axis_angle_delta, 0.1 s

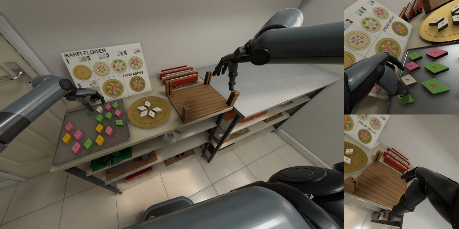R 498 -346 229, 0 0 -100, 100 0 0, 96, tips 17 -13 122, 29 106 123, 6 107 125, -18 107 121. L 697 276 44, 0 1 -100, -77 63 1, 32, tips 17 -13 124, 26 -79 126, 6 -43 75, -13 -40 66. Camera 126 -20 497, 65 -17 -74, -25 -97 0

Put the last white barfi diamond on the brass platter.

right position: 0.0 0.0 0.0; rotation: 0.11 0.01 -0.99 0.1
left position: -0.1 0.0 -1.0; rotation: 0.00 0.02 -1.00 0.5; gripper: 2.5; thumb: 0.0 -0.5 0.0; index: -0.1 0.5 -0.1; middle: 0.0 0.0 0.0; ring: 0.0 0.0 0.0
